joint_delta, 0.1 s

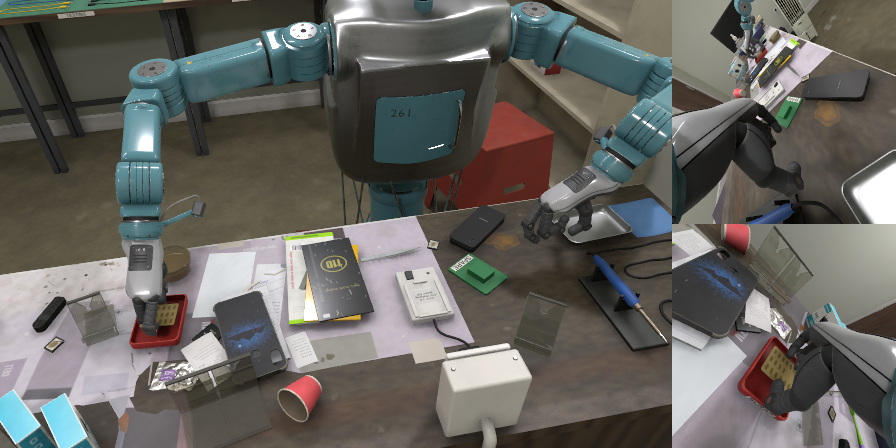R joints 91 80 -80 87 74 -47 13, 595 -540 17, 2 -10 -100, 100 -5 2, 25, tips 16 20 106, 17 74 108, 6 44 67. L joints 94 45 -71 97 100 -68 -37, 568 138 61, 5 0 -100, -12 99 0, 35, tips 15 -12 112, 15 -82 113, 6 -43 74. Torso joints 126. Base. Camera 1172 -288 646, -77 7 -63, 13 99 -5

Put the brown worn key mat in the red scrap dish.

R495499498498499507501485t500502500i500498500m500500500 L500500500500500500500501t500500500i500499501m500500500 B500500500
